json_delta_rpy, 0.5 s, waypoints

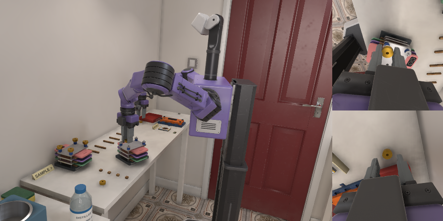R 486 -438 54, 0 0 -100, 88 -48 0, 40. L 408 184 130, 0 0 -100, 87 -49 0, 25. Base. Camera 123 1192 566, 11 -96 -27, -99 -13 6

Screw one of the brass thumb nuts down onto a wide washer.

{"right": {"position": {"x": -0.3, "y": 0.4, "z": 0.2}}, "left": {"position": {"x": -4.3, "y": -8.7, "z": -7.5}, "rotation": {"roll": -0.2, "pitch": 0.0, "yaw": 0.0}, "grip": 0.21}}
